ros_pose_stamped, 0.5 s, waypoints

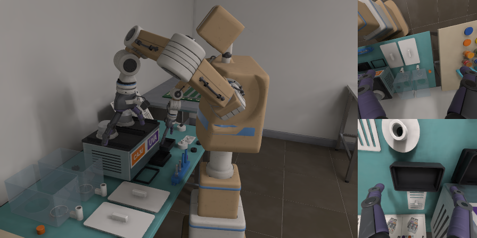R 308 -510 65, 19 -6 -98, 26 96 0, 126, tips 0 -80 143, 0 79 144. L 348 331 471, 8 -4 -100, 42 91 0, 126, tips 0 94 133, 0 -94 134. Base. Camera 115 1167 868, 7 -93 -37, -100 -8 3
right_pose: {position: {x: 0.3082, y: -0.5100, z: 0.0655}, orientation: {x: 0.133, y: 0.986, z: -0.015, w: 0.101}}
right_gripper: {position: 0.1261}
right_thumb: {thumb_x: 0.0000, thumb_y: -0.0796, thumb_z: 0.1431}
right_index: {index_x: 0.0000, index_y: 0.0790, index_z: 0.1439}
left_pose: {position: {x: 0.3477, y: 0.3305, z: 0.4711}, orientation: {x: 0.215, y: 0.976, z: -0.010, w: 0.041}}
left_gripper: {position: 0.1261}
left_thumb: {thumb_x: 0.0000, thumb_y: 0.0938, thumb_z: 0.1332}
left_index: {index_x: 0.0000, index_y: -0.0939, index_z: 0.1339}
base: {forward: 0.0000, left: 0.0000, turn_left: 0.000}

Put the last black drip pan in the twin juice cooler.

right_pose: {position: {x: 0.3085, y: -0.5105, z: 0.0266}, orientation: {x: 0.129, y: 0.986, z: -0.014, w: 0.101}}
right_index: {index_x: 0.0000, index_y: 0.0791, index_z: 0.1438}
left_pose: {position: {x: 0.3482, y: 0.3304, z: 0.4710}, orientation: {x: 0.215, y: 0.976, z: -0.010, w: 0.040}}
left_index: {index_x: 0.0000, index_y: -0.0932, index_z: 0.1335}
base: {forward: 0.0000, left: 0.0002, turn_left: 0.000}
